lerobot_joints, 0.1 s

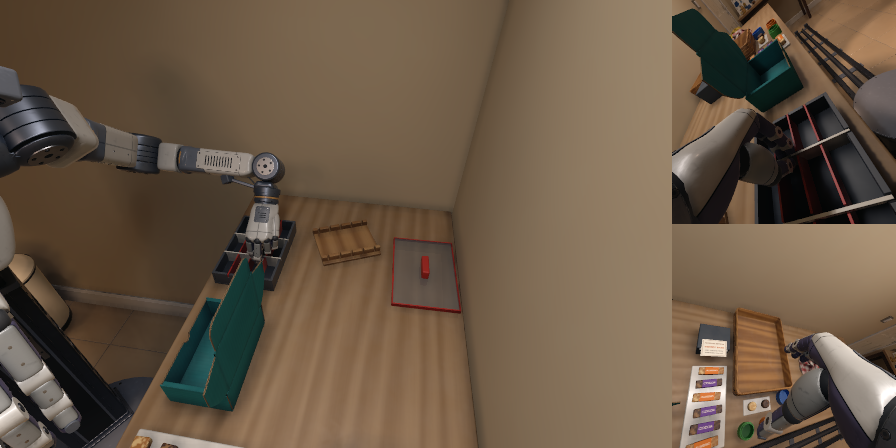R joints 125 6 -96 91 -92 84 -95, 513 90 457, 0 0 -100, 100 0 0, 96, tips 15 -12 123, 21 106 124, 4 106 125, -13 107 122, -28 104 102. L joints -44 33 51 99 93 -88 -87, 195 507 42, 0 -9 -100, -62 79 -7, 0, tips 15 -39 124, 24 -52 125, 6 -54 125, -10 -42 56, -22 -42 51. Torso joints 758. Base. Camera 778 139 721, -50 57 -65, 75 66 0
{"right_j1.pos": 124.8, "right_j2.pos": 5.8, "right_j3.pos": -95.9, "right_j4.pos": 90.8, "right_j5.pos": -92.3, "right_j6.pos": 83.9, "right_j7.pos": -94.8, "right_grip.pos": 100, "right_thumb_x.pos": 14.9, "right_thumb_y.pos": -12.0, "right_thumb_z.pos": 123.1, "right_index_x.pos": 21.1, "right_index_y.pos": 105.6, "right_index_z.pos": 124.2, "right_middle_x.pos": 3.9, "right_middle_y.pos": 106.3, "right_middle_z.pos": 125.3, "right_ring_x.pos": -12.5, "right_ring_y.pos": 106.7, "right_ring_z.pos": 121.6, "right_little_x.pos": -28.1, "right_little_y.pos": 104.4, "right_little_z.pos": 102.2, "left_j1.pos": -44.3, "left_j2.pos": 33.2, "left_j3.pos": 51.0, "left_j4.pos": 98.9, "left_j5.pos": 93.5, "left_j6.pos": -88.0, "left_j7.pos": -86.5, "left_grip.pos": 0, "left_thumb_x.pos": 15.2, "left_thumb_y.pos": -38.7, "left_thumb_z.pos": 124.1, "left_index_x.pos": 24.4, "left_index_y.pos": -51.7, "left_index_z.pos": 125.3, "left_middle_x.pos": 6.4, "left_middle_y.pos": -53.8, "left_middle_z.pos": 124.8, "left_ring_x.pos": -10.0, "left_ring_y.pos": -42.5, "left_ring_z.pos": 56.0, "left_little_x.pos": -21.7, "left_little_y.pos": -41.6, "left_little_z.pos": 50.7, "t1.pos": 758.1, "forward.pos": 0.0, "left.pos": 0.0, "turn_left.pos": 0.0}

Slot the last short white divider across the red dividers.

{"right_j1.pos": 124.8, "right_j2.pos": 5.8, "right_j3.pos": -95.9, "right_j4.pos": 90.7, "right_j5.pos": -92.3, "right_j6.pos": 83.9, "right_j7.pos": -94.9, "right_grip.pos": 100, "right_thumb_x.pos": 14.9, "right_thumb_y.pos": -12.0, "right_thumb_z.pos": 123.1, "right_index_x.pos": 21.1, "right_index_y.pos": 105.6, "right_index_z.pos": 124.2, "right_middle_x.pos": 3.9, "right_middle_y.pos": 106.3, "right_middle_z.pos": 125.3, "right_ring_x.pos": -12.6, "right_ring_y.pos": 106.7, "right_ring_z.pos": 121.6, "right_little_x.pos": -28.2, "right_little_y.pos": 104.3, "right_little_z.pos": 102.2, "left_j1.pos": -44.2, "left_j2.pos": 33.3, "left_j3.pos": 50.9, "left_j4.pos": 98.7, "left_j5.pos": 93.4, "left_j6.pos": -87.9, "left_j7.pos": -86.6, "left_grip.pos": 3, "left_thumb_x.pos": 15.2, "left_thumb_y.pos": -35.7, "left_thumb_z.pos": 124.1, "left_index_x.pos": 24.5, "left_index_y.pos": -54.6, "left_index_z.pos": 125.3, "left_middle_x.pos": 6.5, "left_middle_y.pos": -56.8, "left_middle_z.pos": 124.8, "left_ring_x.pos": -10.1, "left_ring_y.pos": -42.7, "left_ring_z.pos": 55.9, "left_little_x.pos": -21.0, "left_little_y.pos": -40.8, "left_little_z.pos": 51.4, "t1.pos": 758.0, "forward.pos": 0.1, "left.pos": -0.1, "turn_left.pos": 0.0}
